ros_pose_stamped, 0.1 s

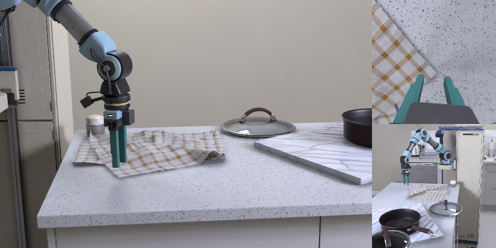R 652 -437 49, 1 0 -100, -29 -96 -1, 34. Camera 839 -1785 477, -1 97 -24, 100 1 -1
pose: {position: {x: 0.6520, y: -0.4370, z: 0.0489}, orientation: {x: -0.989, y: 0.149, z: -0.003, w: 0.003}}
gripper: {position: 0.0336}

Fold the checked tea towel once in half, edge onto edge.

pose: {position: {x: 0.6516, y: -0.4361, z: 0.0460}, orientation: {x: -0.989, y: 0.149, z: -0.003, w: 0.006}}
